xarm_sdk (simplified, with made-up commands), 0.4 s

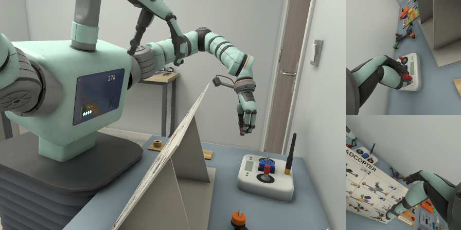R 358 -112 357, -8 0 -100, 100 0 -8, 81, tips 13 -10 103, 18 89 104, 3 90 105. L 483 220 122, -4 3 -100, -63 78 5, 6, tips 13 -30 104, 20 -50 105, 5 -48 105. Base. Camera 592 -529 402, -40 86 -32, 90 43 4
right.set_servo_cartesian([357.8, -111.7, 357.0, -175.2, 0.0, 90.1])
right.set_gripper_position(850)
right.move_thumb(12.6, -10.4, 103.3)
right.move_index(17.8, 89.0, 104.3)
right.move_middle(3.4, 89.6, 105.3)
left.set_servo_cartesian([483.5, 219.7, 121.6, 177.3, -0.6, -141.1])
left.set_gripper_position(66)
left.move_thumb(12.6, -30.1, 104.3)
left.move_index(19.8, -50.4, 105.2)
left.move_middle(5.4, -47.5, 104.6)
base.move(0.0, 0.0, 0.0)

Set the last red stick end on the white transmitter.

right.set_servo_cartesian([357.7, -112.2, 357.0, -175.2, -0.1, 90.1])
left.set_servo_cartesian([573.0, 224.7, 133.1, 177.7, 0.1, -97.9])
left.set_gripper_position(0)
left.move_thumb(13.5, -39.7, 101.4)
left.move_index(18.8, -45.2, 103.4)
left.move_middle(5.2, -44.3, 102.9)
base.move(-0.1, 0.0, 0.0)
